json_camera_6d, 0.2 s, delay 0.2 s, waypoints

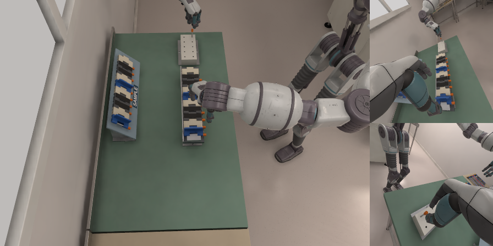R 36 -521 1666, -1 52 85, 59 69 -41, 9, tips 22 37 153, 23 79 155, 9 55 93. L 69 -62 1231, -1 53 85, 39 78 -48, 94, tips 21 0 153, 30 -115 155, 6 -115 155. Base. Camera 1282, 1 -53 -85
{"right": {"position": [0.036, -0.521, 1.666], "rotation": [0.804, -0.501, 0.320, 0.594, 0.690, -0.414], "gripper": 0.009, "thumb": [0.022, 0.037, 0.153], "index": [0.023, 0.079, 0.155], "middle": [0.009, 0.055, 0.093]}, "left": {"position": [0.069, -0.062, 1.231], "rotation": [0.920, -0.328, 0.215, 0.392, 0.784, -0.481], "gripper": 0.094, "thumb": [0.021, 0.000, 0.153], "index": [0.030, -0.115, 0.155], "middle": [0.006, -0.115, 0.155]}, "base": [0.000, 0.000, 0.000]}

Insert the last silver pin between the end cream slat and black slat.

{"right": {"position": [0.038, -0.505, 1.686], "rotation": [0.802, -0.502, 0.325, 0.597, 0.689, -0.411], "gripper": 0.009, "thumb": [0.022, 0.037, 0.153], "index": [0.023, 0.079, 0.155], "middle": [0.009, 0.055, 0.093]}, "left": {"position": [0.069, -0.062, 1.230], "rotation": [0.918, -0.332, 0.218, 0.396, 0.784, -0.477], "gripper": 0.095, "thumb": [0.021, 0.000, 0.153], "index": [0.030, -0.115, 0.155], "middle": [0.006, -0.116, 0.155]}, "base": [0.000, 0.000, 0.000]}
